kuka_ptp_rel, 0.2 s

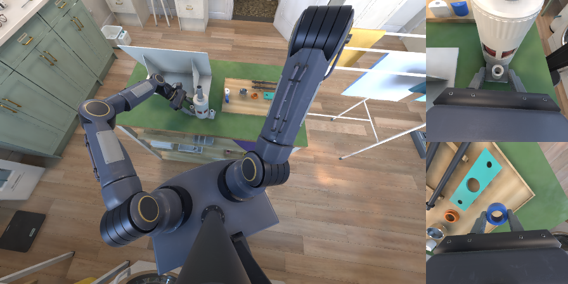R joints 11 35 -48 93 17 47 7, 366 -533 74, 0 0 -100, -92 -39 0, 46. L joints 6 81 37 56 -16 69 -102, 524 -72 18, -39 -59 -70, -83 55 0, 51. Torso joints 529. Base. Camera 27 -21 698, 36 -13 -92, -34 -94 0

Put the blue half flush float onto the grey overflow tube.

R: PTP_REL {A1 -8.71, A2 -3.26, A3 -2.41, A4 3.82, A5 -3.53, A6 0.41, A7 5.21}
R: GRIP(36.0)
L: GRIP(41.3)
